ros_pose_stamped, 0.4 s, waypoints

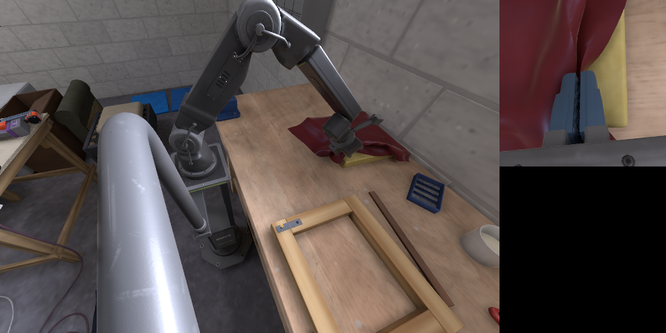R 527 -131 65, 69 3 -72, 5 -100 0, 2. Camera 45 -428 501, 21 60 -78, 95 -33 0
pose: {position: {x: 0.5273, y: -0.1311, z: 0.0650}, orientation: {x: -0.927, y: -0.023, z: -0.375, w: 0.009}}
gripper: {position: 0.0022}

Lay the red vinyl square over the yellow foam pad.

pose: {position: {x: 0.5263, y: -0.1739, z: 0.0848}, orientation: {x: -0.927, y: 0.005, z: -0.375, w: -0.001}}
gripper: {position: 0.0000}
